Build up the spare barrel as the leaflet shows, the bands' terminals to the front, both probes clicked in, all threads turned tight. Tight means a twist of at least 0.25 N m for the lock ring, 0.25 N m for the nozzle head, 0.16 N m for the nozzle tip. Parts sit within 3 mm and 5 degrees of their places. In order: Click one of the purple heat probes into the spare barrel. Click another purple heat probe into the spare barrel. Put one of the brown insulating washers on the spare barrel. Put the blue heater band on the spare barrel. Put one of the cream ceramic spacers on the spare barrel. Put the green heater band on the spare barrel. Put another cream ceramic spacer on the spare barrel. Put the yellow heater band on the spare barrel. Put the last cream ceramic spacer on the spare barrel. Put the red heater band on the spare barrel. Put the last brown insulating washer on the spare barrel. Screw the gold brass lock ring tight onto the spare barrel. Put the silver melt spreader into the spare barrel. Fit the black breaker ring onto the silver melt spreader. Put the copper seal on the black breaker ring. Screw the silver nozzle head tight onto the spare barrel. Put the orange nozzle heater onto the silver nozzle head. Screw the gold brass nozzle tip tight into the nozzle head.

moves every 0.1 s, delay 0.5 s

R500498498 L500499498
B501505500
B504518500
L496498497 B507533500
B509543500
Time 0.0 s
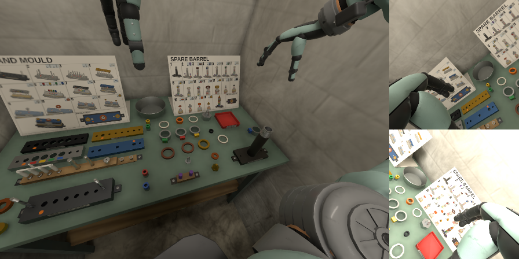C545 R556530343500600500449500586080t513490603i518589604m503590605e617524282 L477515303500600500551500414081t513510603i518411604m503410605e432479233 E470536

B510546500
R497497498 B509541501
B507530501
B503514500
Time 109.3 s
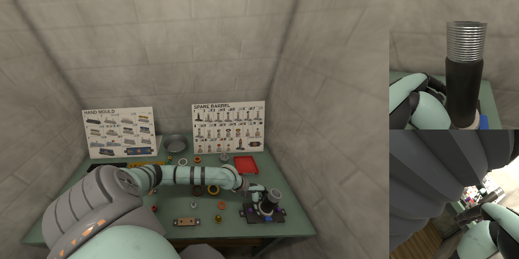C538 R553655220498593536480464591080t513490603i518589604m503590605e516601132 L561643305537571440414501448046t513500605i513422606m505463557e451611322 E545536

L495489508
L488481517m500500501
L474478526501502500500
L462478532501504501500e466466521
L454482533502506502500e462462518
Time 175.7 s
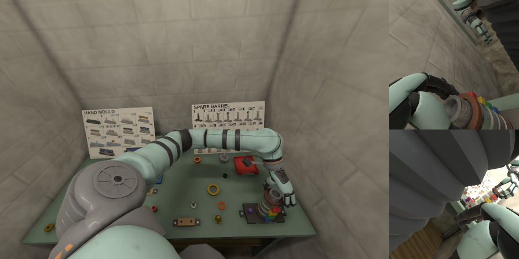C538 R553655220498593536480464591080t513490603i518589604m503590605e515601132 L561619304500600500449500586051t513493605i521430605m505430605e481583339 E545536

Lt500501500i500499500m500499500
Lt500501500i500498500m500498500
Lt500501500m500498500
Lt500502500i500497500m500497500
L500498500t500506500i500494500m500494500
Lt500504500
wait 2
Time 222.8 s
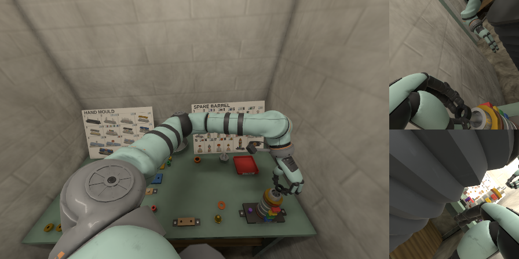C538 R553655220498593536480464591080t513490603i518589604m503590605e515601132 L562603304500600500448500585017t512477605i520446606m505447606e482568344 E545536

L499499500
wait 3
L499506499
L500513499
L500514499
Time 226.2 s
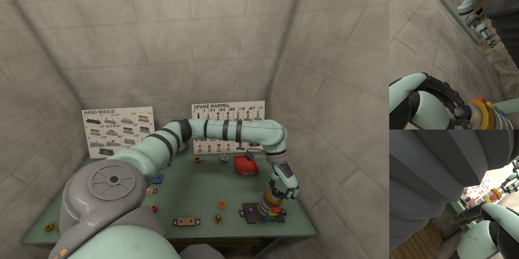C538 R553655220498593536480464591080t513490603i518589604m503590605e515601132 L562611304500600500448500585019t513479604i520446605m505447605e482573343 E545536

Li500499500
hold
hold
L499497499
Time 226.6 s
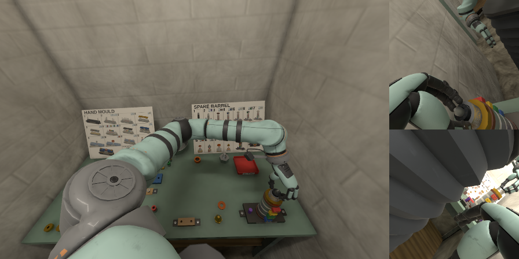C538 R553655220498593536480464591080t513490603i518589604m503590605e515601132 L562611304500600500448500585028t512482604i520441605m505443605e482573343 E545536

hold
Lm500501500
L499498500
hold
hold
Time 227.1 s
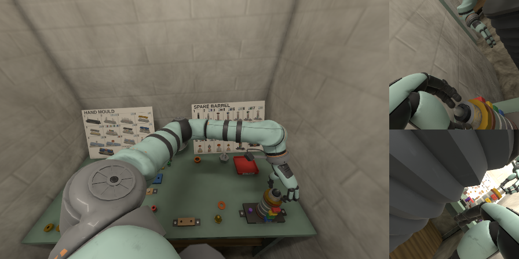C538 R553655220498593536480464591080t513490603i518589604m503590605e515601132 L562611304500600500448500585034t512484604i520437605m505437605e482573343 E545536

Lt500497500i500503500m500502500
Lt500495500i500505500m500504500
Li500505500
Lt500496500i500505500m500504500
Lt500496500i500505500m500504500
Lt500496500i500505500m500504500
Lt500496500i500505500m500504500
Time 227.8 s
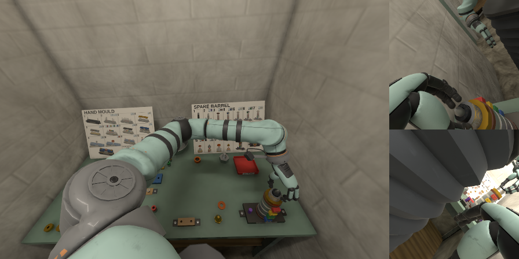C538 R553655220498593536480464591080t513490603i518589604m503590605e515601132 L561611304500600500448500585031t512483604i520439605m505439605e482573343 E545536

Lt500501500i499500500m500504501
Lm500504501
Lm500505500
Lt501494499i500505499m500501499
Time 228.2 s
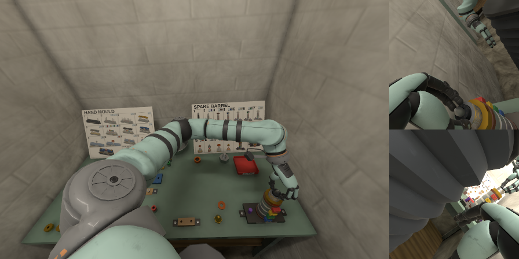C538 R553655220498593536480464591080t513490603i518589604m503590605e515601132 L561611304500600500448500585021t512478605i520445605m505444605e482573343 E545536

Lt501490498i500507499m500501498
Lt501490498
Lt500500501i500501500m500501500
Lt500504501i500499500m500502501
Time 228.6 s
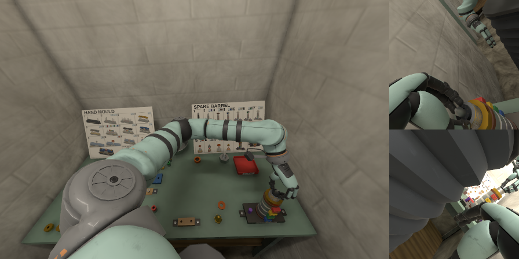C538 R553655220498593536480464591080t513490603i518589604m503590605e515601132 L561611304500600500448500585020t512479605i520445606m505448606e482573343 E545536

hold
Lm500504501
Lt500501500i500499500m500504500
Lm500505500
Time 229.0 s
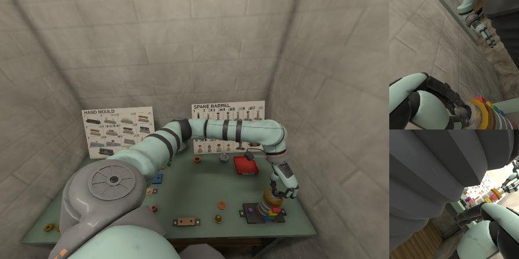C538 R553655220498593536480464591080t513490603i518589604m503590605e515601132 L561611304500600500448500585008t513471603i520450605m505450604e482573343 E545536

Lt500498499m500500499
Lt500493499i500502500m500501499
Lt500491498i500504499m500502498
hold
Lt500497499
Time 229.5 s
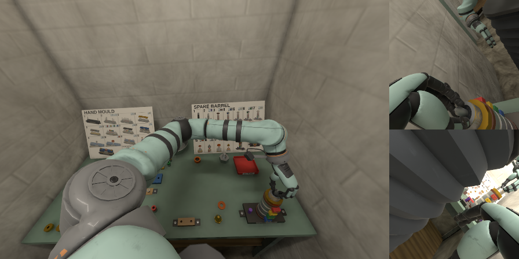C538 R553655220498593536480464591080t513490603i518589604m503590605e515601132 L561611304500600500448500585011t513475604i520449605m505454605e482573343 E545536

Lm500501500
hold
Lt501497499
hold
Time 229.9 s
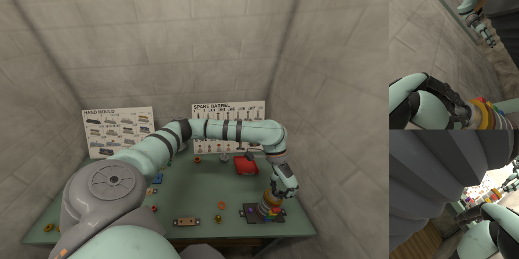C538 R553655220498593536480464591080t513490603i518589604m503590605e515601132 L561611304500600500448500585006t513471604i520450605m505456604e482573343 E545536

Lt501496499
hold
Li499503499
L499499499
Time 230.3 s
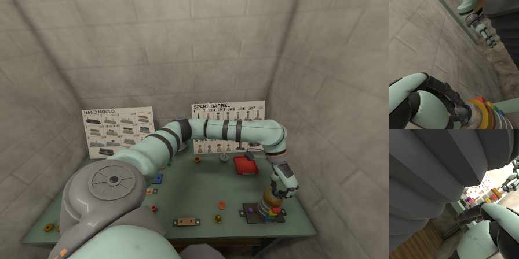C538 R553655220498593536480464591080t513490603i518589604m503590605e515601132 L561611304500600500448500585004t513470603i520450605m505457604e482573343 E545536

L500499500t501496499
hold
L500499499
L500499498t501495499i499504499
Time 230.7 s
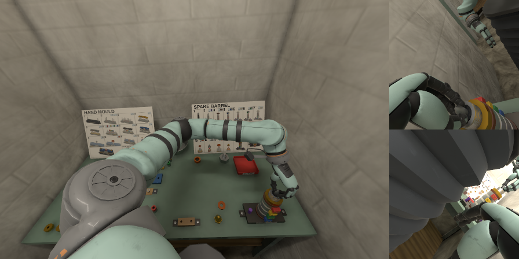C538 R553655220498593536480464591080t513490603i518589604m503590605e515601132 L561611304500600500448500585004t513470603i520450605m505457604e482573343 E545536

hold
L499499498
L498499498t501494498m500501500
L498499499
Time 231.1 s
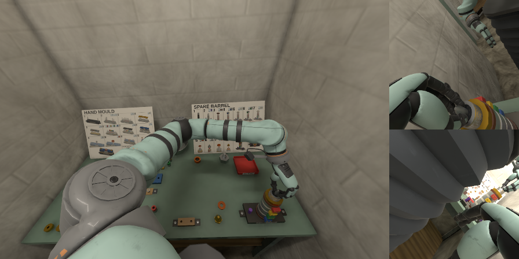C538 R553655220498593536480464591080t513490603i518589604m503590605e515601132 L562611305500600500448500585004t513470603i520450605m505457604e482573343 E545536

L498499500
hold
L499499500
L500499501
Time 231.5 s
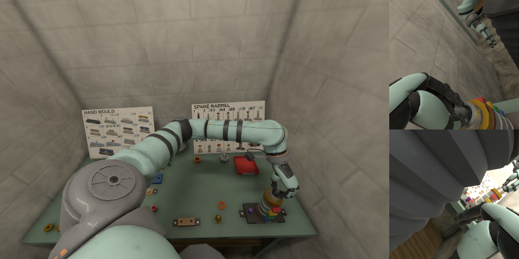C538 R553655220498593536480464591080t513490603i518589604m503590605e515601132 L562611304500600500448500585004t513471604i519451605m505457604e482573343 E545536

L500499500
hold
L499499498
hold
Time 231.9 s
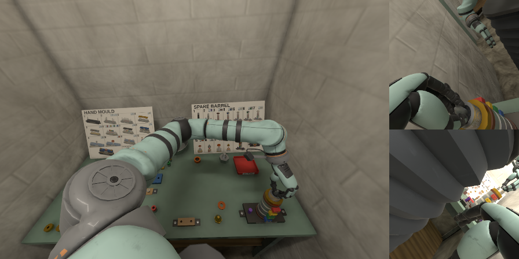C538 R553655220498593536480464591080t513490603i518589604m503590605e515601132 L561611304500600500448500585003t513470603i519451605m505458604e481573343 E545536

hold
hold
Lt501497500i500502500
Lt501500500i500501500
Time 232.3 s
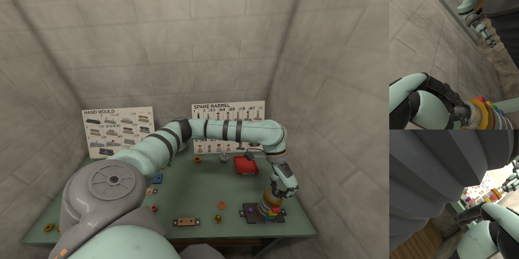C538 R553655220498593536480464591080t513490603i518589604m503590605e515601132 L562611305500600500448500585003t513470603i520451605m505458604e482573343 E545536

Lt500501500i500499500m500499500
Lt500501500i500498500m500498500
Lt500502500i500497500m500497500
Lt500503500i500496500m500496500
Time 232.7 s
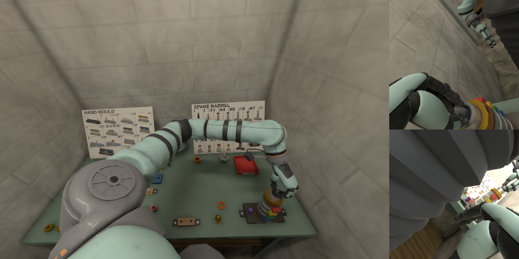C538 R553655220498593536480464591080t513490603i518589604m503590605e515601132 L561611304500600500448500585003t513470603i519451605m505458604e482573343 E545536

Lt500511500i500489500m500484501
Lt501516500i500485500m500482501
Lt501517500i500485500m500486501
L500499500t500508500i500494500
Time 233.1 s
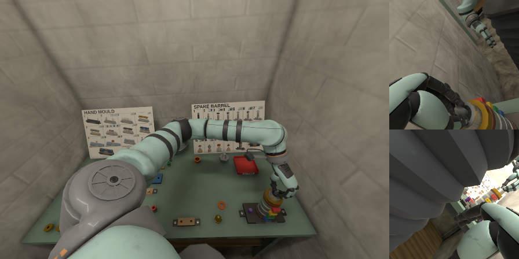C538 R553655220498593536480464591080t513490603i518589604m503590605e515601132 L561611304500600500448500585005t512472604i520450605m505457604e482573343 E545536

Lt500499500i500501500
Li500504500
hold
hold
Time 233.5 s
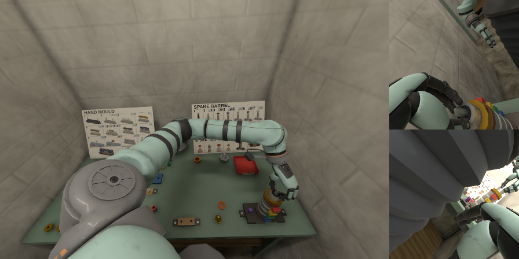C538 R553655220498593536480464591080t513490603i518589604m503590605e515601132 L561611304500600500448500585025t512480604i520441605m505445605e482573343 E545536

L499489499t500499500
L499479500
L499476500
L499478499
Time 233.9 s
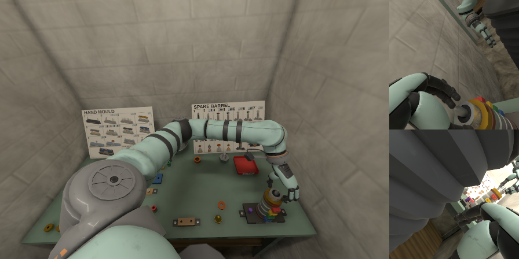C538 R553655220498593536480464591080t513490603i518589604m503590605e515601132 L562611304500600500448500585036t513486604i520436605m505438605e482573343 E545536

L499486499
hold
hold
L500498500
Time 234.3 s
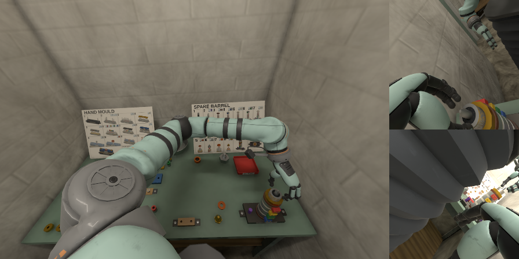C538 R553655220498593536480464591080t513490603i518589604m503590605e515601132 L562607304500600500448500585034t513484604i520437605m505438605e482571344 E545536

hold
L499498499t500502501i500497501m500503498
Lt499510502i498488502m499514490
Lt500520501i496479501m499524473
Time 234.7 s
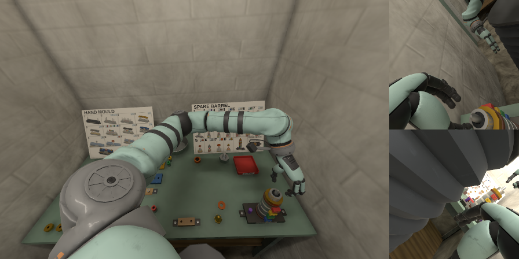C538 R553655220498593536480464591080t513490603i518589604m503590605e515601132 L561601304500600500448500585034t513484604i520437605m505438605e483567344 E545536

Lt500523499i496478498m500521465
Li495486497m501511469
Lt500509498m501502486
Lm501501494
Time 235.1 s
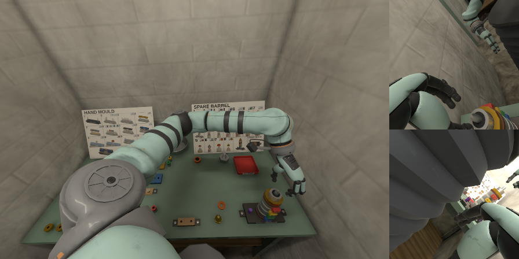C538 R553655220498593536480464591080t513490603i518589604m503590605e515601132 L562601304500600500448500585035t513485604i520436606m505440604e483567344 E545536

Lm500500497
L498500500t500494501i500503501
L489508501t500490499i499508500
L479517503t500487494i500512495
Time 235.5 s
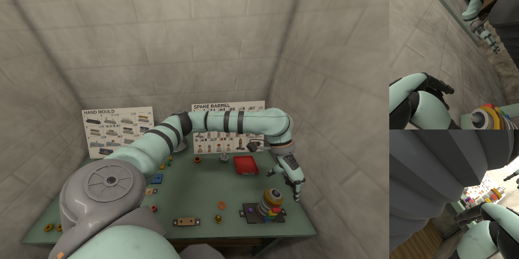C538 R553655220498593536480464591080t513490603i518589604m503590605e515601132 L562601304500600500448500585058t513508604i514413605m505463567e483567344 E545536

L470527505t500487488i500512490
L463533507t500489488i500511487
L461536508t500496497i500503498
L462537507t500497499i500503499m500500498
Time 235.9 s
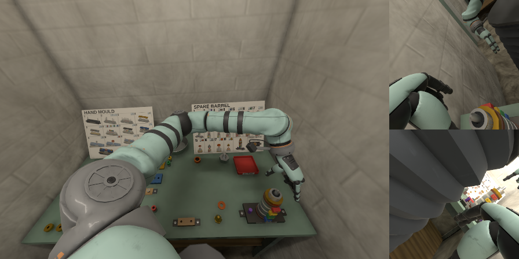C538 R553655220498593536480464591080t513490603i518589604m503590605e515601132 L561602305500600500448500585057t513507604i513413605m505463563e482567344 E545536

L462538507t500498497i500502497m500500499
L463538507t500500499i500501498
L465539506t500498499i501503498m500500498
L468539505t500500498i500501498m500500501
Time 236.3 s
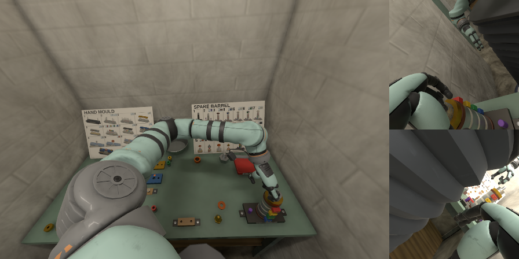C538 R553655220498593536480464591080t513490603i518589604m503590605e515601132 L547615307501600500448500585032t513491593i513430594m505463563e469574345 E545536

L475535505t500499499i500501499m500500501
L484527503t500501499i500498499
L492515501t500500499i500499499
Li500500499
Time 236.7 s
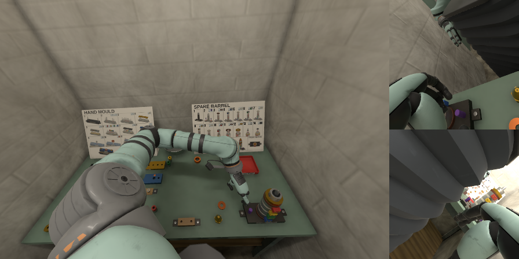C538 R553655220498593536480464591080t513490603i518589604m503590605e516601132 L531633310500600500448500585030t513490592i513431593m505463561e452582343 E545536

hold
hold
hold
hold
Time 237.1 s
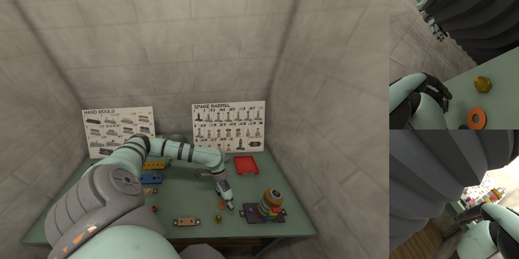C538 R553655220498593536480464591080t513490603i518589604m503590605e516601132 L521647312500600500448500585029t513489591i513432592m505463562e442587338 E545536

L501507499
L501515499
L500519499
L500519499
L500515499
L500509499
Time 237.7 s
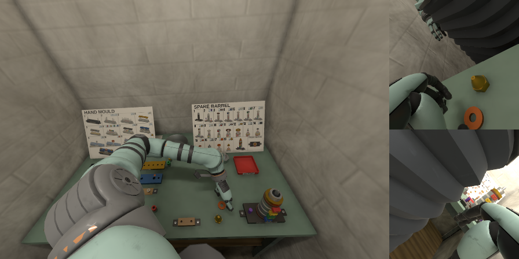C538 R553655220498593536480464591080t513490603i518589604m503590605e516601132 L521648312500600500448500585029t513489590i513432591m505463562e441588338 E545536

L500504500
Lt499500500
hold
Li500500501
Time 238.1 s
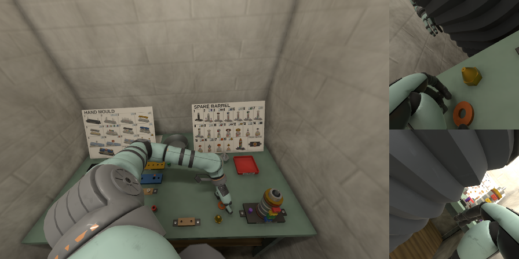C538 R553655220498593536480464591080t513490603i518589604m503590605e516601132 L521656312500600500448500585029t513489590i513432591m505463562e442592335 E545536

Lt500498500i500503501
Lt500495500i500505501
hold
Li500505500
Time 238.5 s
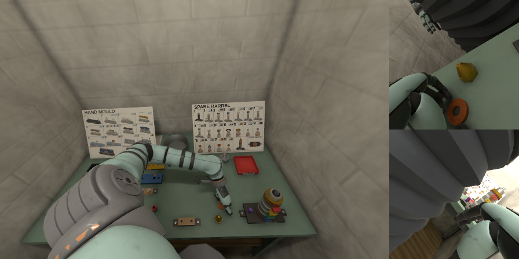C538 R553655220498593536480464591080t513490603i518589604m503590605e516601132 L521658312500600500448500585029t513489590i513432591m505463562e443594335 E545536

Li500505500
Lt500498500
Li500504501
L499501500t500498500i500504501
Lt501498500i501504501
Lt500501500i500500501
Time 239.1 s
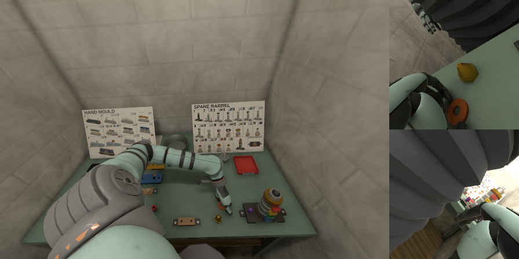C538 R553655220498593537480464591080t513490603i518589604m503590605e516601132 L521658312500600500448500585023t513485590i513435591m505463562e443594335 E545536

Lt501494499i501505499m500500499
Lt501488497i502511496m500500497
Lt502483495i503515494
Lm500500497
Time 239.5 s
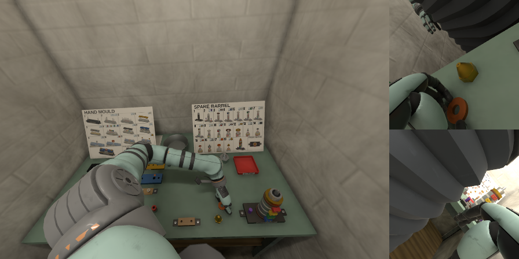C538 R553655220498593536480464591080t513490603i518589604m503590605e516601132 L521658312500600500448500585019t513483590i514439591m505463562e443594335 E545536

Lt501483495i502516494m500500497
Lt502483494
Li502516493m500500497
hold
L500497500
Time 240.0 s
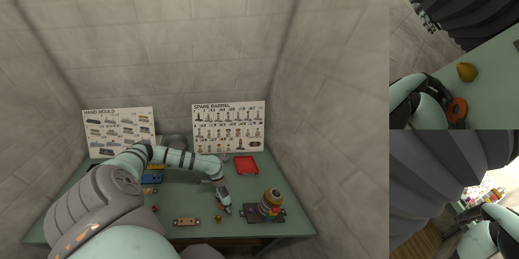C538 R553655220498593536480464591080t513490603i518589604m503590605e516601132 L521659312500600500448500585017t514481590i515441590m505463560e443594335 E545536

L499492500m500500498
L499487500
L500485499
L502482496m500499498
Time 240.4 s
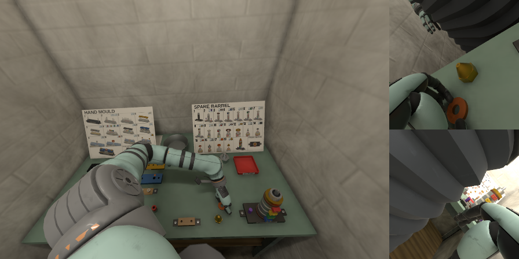C538 R553655220498593536480464591080t513490603i518589604m503590605e516601132 L521658312500600500448500585017t513481590i514441591m505463557e443594335 E545536

L504480493
L507479490500499500500
L509479488500498500500
L511479487499497500500
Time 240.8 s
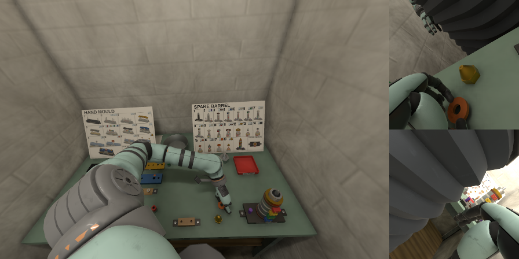C538 R553654220498593536480464591080t513490603i518589604m503590605e516601132 L521656312500600500448500585017t514481591i515441591m505463554e442592335 E545536

L513479486499497500500
L514479486500498500500
L515479486500498500500
L516479486500497500500
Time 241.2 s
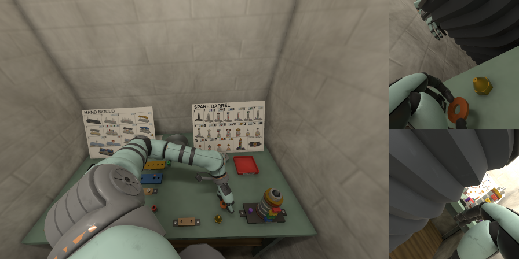C538 R553655220498593536480464591080t513490603i518589604m503590605e516601132 L523648309500600501447500585017t514481591i515441591m505462552e443589338 E545536

L517479486500497500500
L518479486500497500500
L518479487500497500500
L519479487499497500500
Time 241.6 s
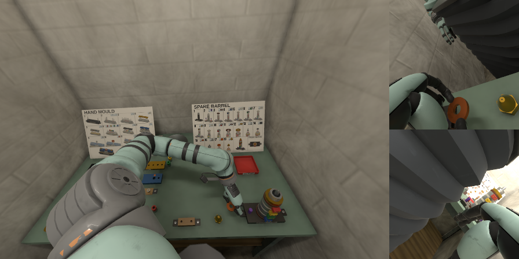C538 R553655220498593536480464591080t513490603i518589604m503590605e516601132 L528639304500600500444500583017t514481591i515441591m505462552e448586340 E545536

L519479487499497500500e523498500
L520479488500497499500
L520479489500497499500
L521479491500497500500
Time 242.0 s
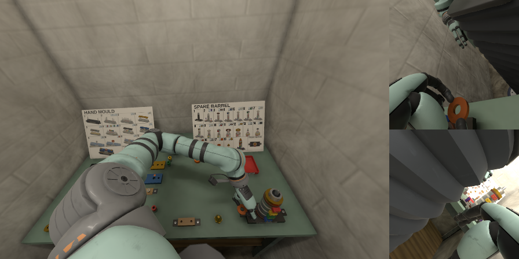C538 R553655220498593536480464591080t513490603i518589604m503590605e516601132 L536630298500600501440499580017t514481591i515441591m505462552e456584342 E545536

L522479493500497500500
L522479496500497499500
L522480501500497499500
L521482514500497500500
